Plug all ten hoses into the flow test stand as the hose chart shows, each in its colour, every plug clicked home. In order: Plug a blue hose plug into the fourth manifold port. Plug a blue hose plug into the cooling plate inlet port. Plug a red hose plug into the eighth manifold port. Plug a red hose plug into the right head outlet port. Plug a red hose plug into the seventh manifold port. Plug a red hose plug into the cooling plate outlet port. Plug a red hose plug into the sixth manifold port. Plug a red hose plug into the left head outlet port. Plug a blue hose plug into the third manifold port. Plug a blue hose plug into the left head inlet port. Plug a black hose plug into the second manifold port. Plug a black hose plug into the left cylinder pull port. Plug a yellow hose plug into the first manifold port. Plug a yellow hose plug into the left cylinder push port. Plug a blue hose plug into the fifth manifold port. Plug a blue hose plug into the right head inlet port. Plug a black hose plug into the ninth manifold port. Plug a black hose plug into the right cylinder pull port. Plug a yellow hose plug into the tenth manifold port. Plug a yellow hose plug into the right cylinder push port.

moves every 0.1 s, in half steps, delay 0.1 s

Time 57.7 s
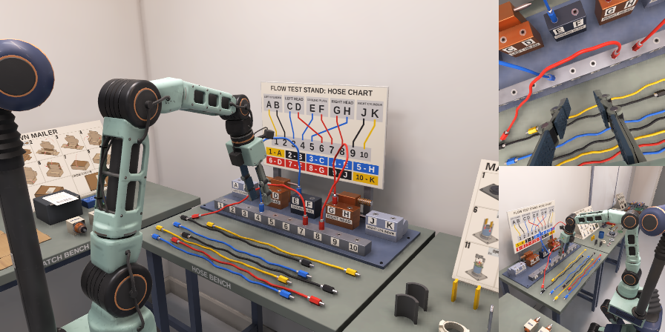C517 R498611541518597515566500424047e442529455

R399504574477546544500
R400514576481544544500
R404520576486542544500
R406526577490540544500
R409530576493540543500
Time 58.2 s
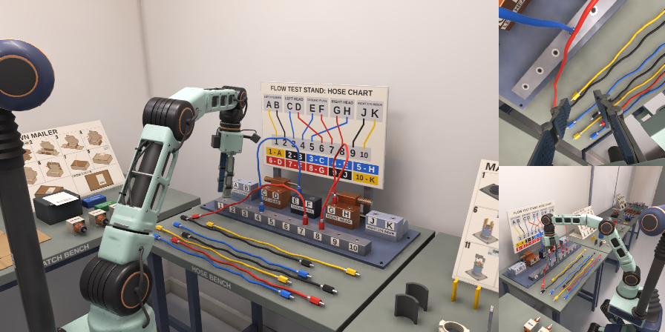C517 R469613563476597493525499403047e455547487

R414534570497538543500
R429538557502534538500
R449542542502530532500
R471544524504522524500
R489536510504514515500
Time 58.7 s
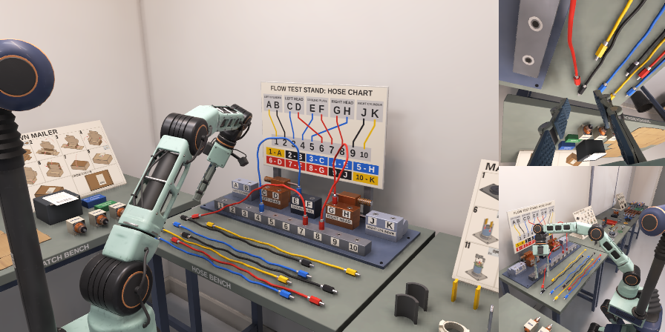C517 R451621577447585501496499400047e459554493

R498516504503506508500
hold
hold
hold
R500518496501508503476
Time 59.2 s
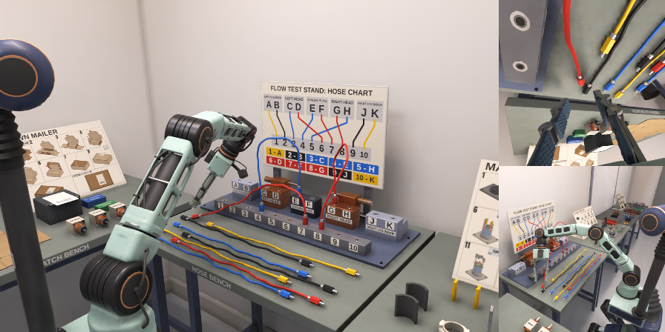C517 R450626578441581506490500401047e461555492

R498536490501516503500
R500540491501512503500
R500536496
R500530500
R500522500
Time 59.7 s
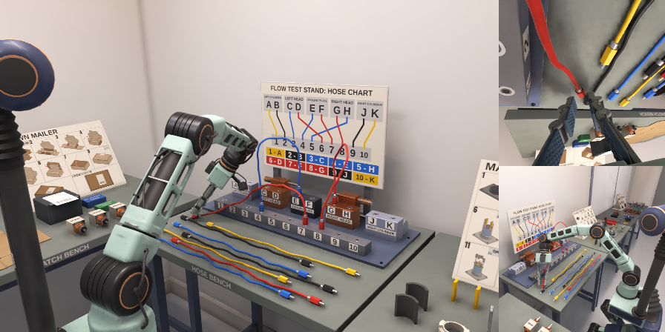C517 R450635577441580511482500402023e462553490

R500514500
R500506500
hold
R500500500500500500476
hold
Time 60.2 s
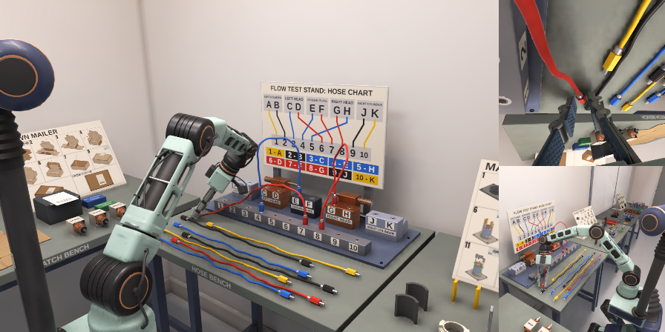C517 R450637577441580511482500402023e462554491

hold
hold
hold
hold
hold
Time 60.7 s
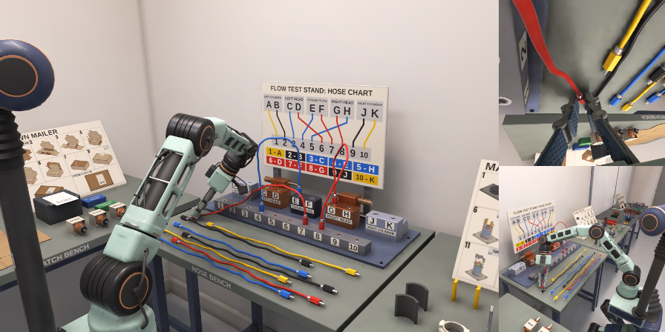C517 R450637577441580511482500402014e462554491

hold
R506472496499496493500
R516444490498490486500
R547434471496482471500
R580440454496476458500
R601452442498472453500
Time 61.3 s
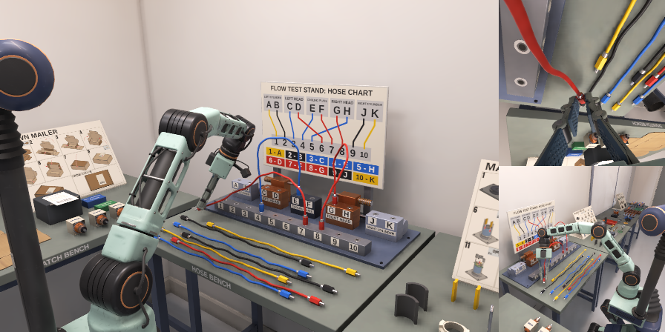C517 R457626573454588504492501400014e459550489

R609466434499470451500
R615474431502470450500
R615476431504468449500
R619478437508468446500
R622480447512468446500
